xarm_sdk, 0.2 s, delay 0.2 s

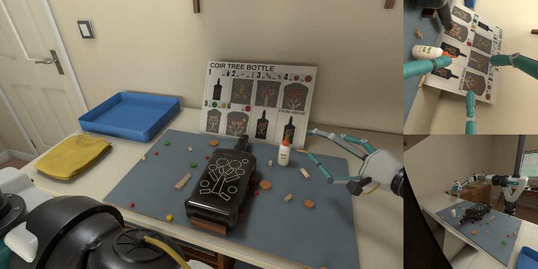R 595 -353 183, 60 78 -18, 43 -13 89, 64, tips 0 -38 200, 33 19 200, -33 19 200. Camera 5 -362 576, 71 44 -55, 48 -87 -7
arm.set_servo_cartesian([594.6, -353.2, 182.8, 101.3, -24.4, 137.8])
arm.set_gripper_position(310)
arm.move_thumb(0.0, -38.0, 199.5)
arm.move_index(33.3, 19.1, 199.6)
arm.move_middle(-33.4, 19.1, 199.6)

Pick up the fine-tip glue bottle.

arm.set_servo_cartesian([621.5, -329.4, 133.2, 101.2, -31.6, 134.2])
arm.set_gripper_position(312)
arm.move_thumb(0.0, -38.2, 199.5)
arm.move_index(33.7, 19.7, 199.7)
arm.move_middle(-33.7, 19.7, 199.7)
